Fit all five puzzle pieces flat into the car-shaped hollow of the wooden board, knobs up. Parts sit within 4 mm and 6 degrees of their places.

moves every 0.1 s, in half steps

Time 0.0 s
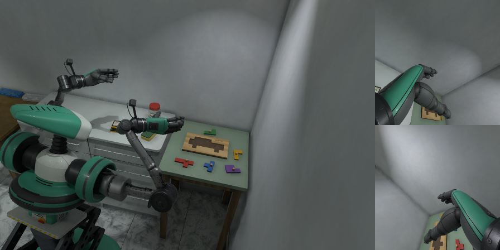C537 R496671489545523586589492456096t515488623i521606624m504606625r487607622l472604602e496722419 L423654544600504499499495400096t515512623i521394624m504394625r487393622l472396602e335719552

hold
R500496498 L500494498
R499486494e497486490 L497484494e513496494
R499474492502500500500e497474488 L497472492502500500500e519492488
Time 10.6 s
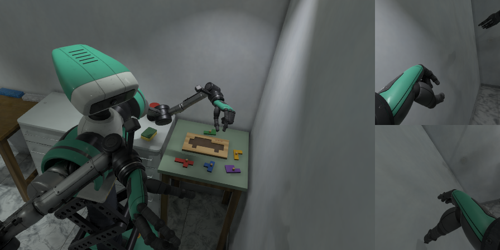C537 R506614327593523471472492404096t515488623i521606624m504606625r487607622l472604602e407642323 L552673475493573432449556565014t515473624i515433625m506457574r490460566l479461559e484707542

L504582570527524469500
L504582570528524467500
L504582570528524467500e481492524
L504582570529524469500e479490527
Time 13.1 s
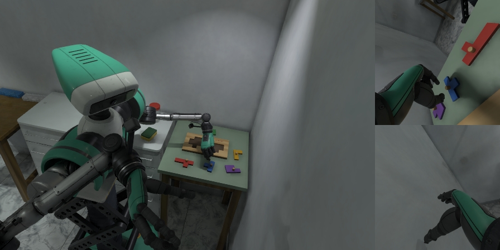C537 R506614327593523471472492404096t515488623i521606624m504606625r487607622l472604602e407642323 L556759519544588484534500594015t515474624i515432625m506457574r490460566l479461559e464714548

L514532480
L514540480500504500500
L511538487
L504528496
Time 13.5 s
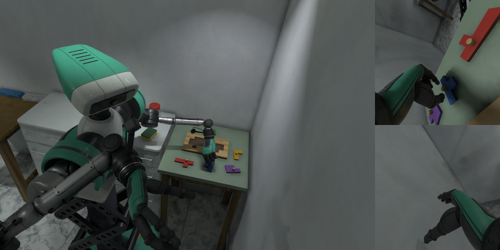C537 R507614327593523471472492404096t515488623i521606624m504606625r487607622l472604602e407642323 L559766516544588483536500593015t515474624i515432625m506457574r490460566l479461559e468715544

L500518500
hold
L500502500
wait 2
Lt500496500i500505500
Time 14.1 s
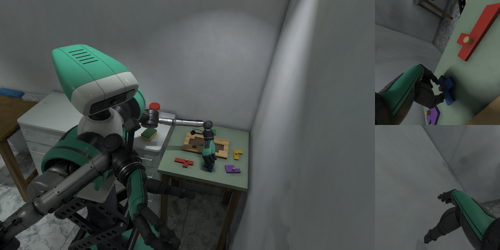C537 R506614327593523471472492404096t515488623i521606624m504606625r487607622l472604602e407642323 L559768516544588483536500593015t515474624i515432625m506457574r490460566l479461559e468716543

L500500500
Lt500496500i500506500
Lt500496500i500506500
L500500500i501506500
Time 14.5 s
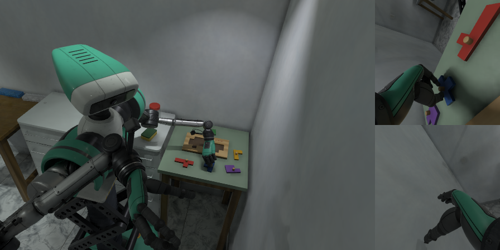C537 R506614327593523471472492404096t515488623i521606624m504606625r487607622l472604602e407642323 L559768516544588483536500593007t515469624i515439626m506457574r490460566l479461559e468716543

Lt500497500i501506500
Lt500497500
L500496500t500498500i500504499
L498472502500496500500t501494498i501507497m500500498r500500499l500500499
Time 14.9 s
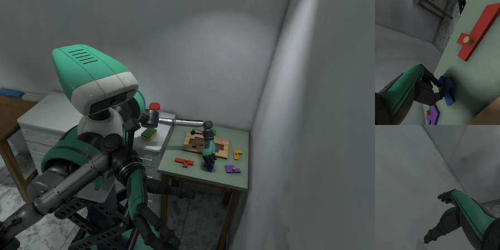C537 R506614327593523471472492404096t515488623i521606624m504606625r487607622l472604602e407642323 L559768516544588483536500593004t515468625i516442626m506457574r490460566l479461559e468716543

L498448504500490500500t501489496i502511495m500500497r500500497l501500497
L491436513498470502500m500500497
L485442526498450502500t501488497i502511497m500500497r500500497
L476460539498438502500m500500497r500500497l500500498
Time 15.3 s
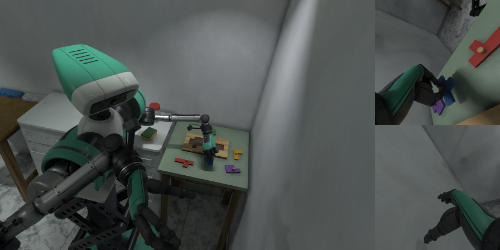C537 R507614327593523471472492404096t515488623i521606624m504606625r487607622l472604602e407642323 L557757519545589492516501599002t515467624i516443625m506456571r491460563l479461557e460715547

L473478549496434500500m500500497l500500498
L472492555496434500500i501511496m500500497r500500497l500500498
L472498557498434500500m500500497r499500497l500499498
L472500555498434500500
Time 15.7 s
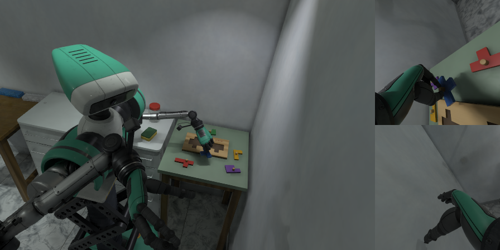C537 R506614327593523471472492404096t515488623i521606624m504606625r487607622l472604602e407642323 L552754531544589511469503595002t515467624i516444626m506456567r490460559l479460554e443717548

L472500555498434500500m500500497r500499498l500499498e436520467
L472500557498434500500
L472500557498434498500
L474500557498434498500m500499498r500499499l500499499
